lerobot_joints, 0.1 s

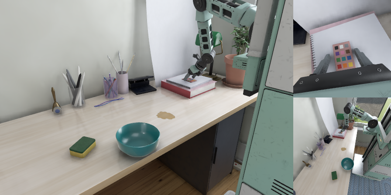R joints 6 65 -22 112 -36 -42 -149, 756 -315 86, 61 -2 -79, -4 -100 0, 76. Torso joints 770. Camera -119 783 549, 71 -58 -41, -63 -77 0
{"j1.pos": 6.1, "j2.pos": 65.2, "j3.pos": -22.2, "j4.pos": 111.6, "j5.pos": -36.3, "j6.pos": -42.3, "j7.pos": -149.3, "grip.pos": 69, "t1.pos": 770.2}

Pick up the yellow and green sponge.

{"j1.pos": 2.7, "j2.pos": 62.2, "j3.pos": -22.5, "j4.pos": 115.7, "j5.pos": -34.7, "j6.pos": -42.5, "j7.pos": -150.1, "grip.pos": 72, "t1.pos": 770.2}
